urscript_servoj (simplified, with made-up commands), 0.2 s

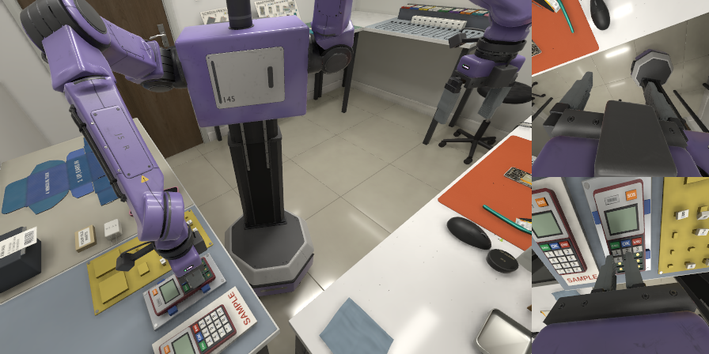R joints 127 9 19 92 136 48 79, 534 -173 47, 0 0 -100, -87 -49 0, 20. L joints 157 -14 -53 117 51 -74 -43, 349 472 257, 0 0 -100, 0 -100 0, 94. Torso joints 778. Base. Camera 807 -6 559, -74 3 -67, 11 99 -7
right: servoj([2.2124, 0.1491, 0.3361, 1.6112, 2.3653, 0.8380, 1.3706])
right: rq_move(201)
left: servoj([2.7351, -0.2388, -0.9216, 2.0361, 0.8854, -1.2884, -0.7566])
left: rq_move(0)
set_torso([0.778])
set_base([0.000, 0.000, 0.0000])

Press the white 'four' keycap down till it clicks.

right: servoj([2.2117, 0.1573, 0.3247, 1.6450, 2.3592, 0.8014, 1.3921])
left: servoj([2.7340, -0.2382, -0.9210, 2.0347, 0.8857, -1.2885, -0.7557])
